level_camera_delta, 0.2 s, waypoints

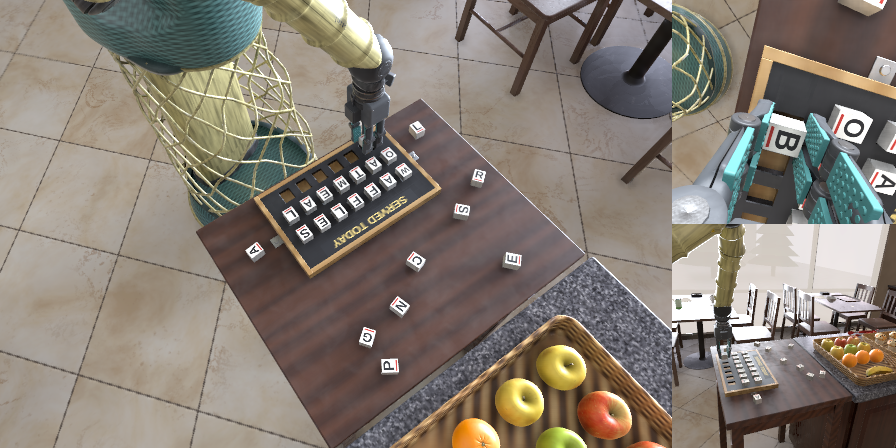R 33 844 660, 0 100 0, 57 0 -82, 29. Base. Camera 1768, -4 89 46, 100 4 0

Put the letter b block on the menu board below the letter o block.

R500508499500500500491
